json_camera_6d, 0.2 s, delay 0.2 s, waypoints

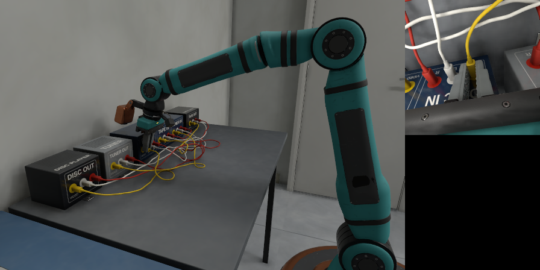R -204 46 1001, -22 90 37, -37 27 -89, 12. Camera 1198, 1 -96 -29
{"arm": {"position": [-0.204, 0.046, 1.001], "rotation": [0.902, 0.333, -0.277, -0.373, 0.274, -0.886], "gripper": 0.012}}

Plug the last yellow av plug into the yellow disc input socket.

{"arm": {"position": [-0.204, 0.047, 1.001], "rotation": [0.901, 0.337, -0.274, -0.371, 0.273, -0.887], "gripper": 0.028}}
